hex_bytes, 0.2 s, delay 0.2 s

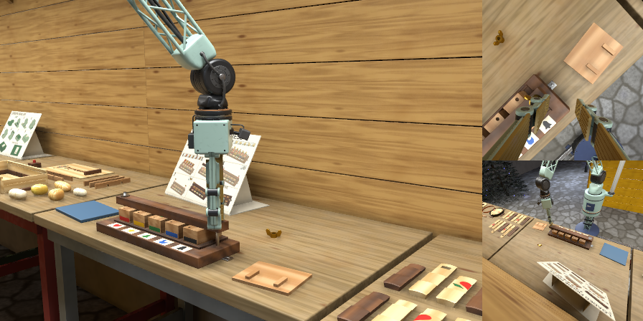R -65 334 1125, 1 100 1, -6 1 -100, 58. Base. Camera 1306, 0 17 98, 100 1 0

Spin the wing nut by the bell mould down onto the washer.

7A97337FF80B805722AB7800800800
